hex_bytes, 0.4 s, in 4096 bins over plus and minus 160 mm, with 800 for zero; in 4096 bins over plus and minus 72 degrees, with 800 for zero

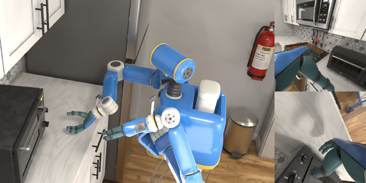R -236 1140 1438, -99 -2 -12, 0 99 -12, 68, tips 15 5 124, 21 88 126, 4 88 125. L 2 878 1078, -63 60 49, 66 8 75, 96, tips 15 12 123, 21 -106 124, 4 -106 125. Base. Camera 2170, 5 54 84, 100 -10 0

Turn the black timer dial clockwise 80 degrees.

done
